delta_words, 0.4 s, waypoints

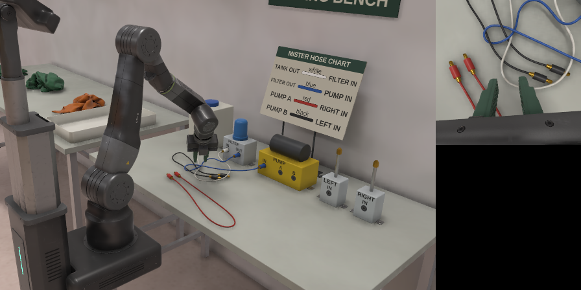R -45 675 1582, -8 87 49, 99 -1 17, 28. Base. Camera 774, 1 36 93, 100 -3 0

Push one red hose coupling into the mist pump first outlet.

R left 90 down 18 near 13 ccw 22 B500500500
